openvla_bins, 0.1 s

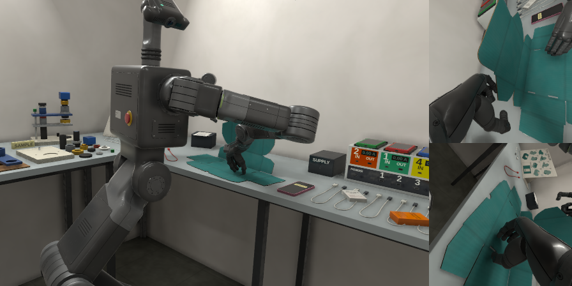R 103 112 1394, 29 86 41, -62 -16 77, 36, tips 15 21 124, 21 72 126, 4 73 125, -12 73 122, -28 75 109. L 35 -88 1630, -20 95 22, -97 -22 8, 28, tips 16 -16 107, 17 -74 107, 6 -44 74, -10 -40 66, -22 -39 60. Base. Camera 395, 5 -98 -19

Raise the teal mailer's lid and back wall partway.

128 128 128 128 128 128 117 128 128 128 128 128 128 128 128 128 128 128 128 128 128 128 119 137 121 127 141 131 76 128 128 128 128 127 128 128 128 128 128 128 128 128 128 128 128 128 128
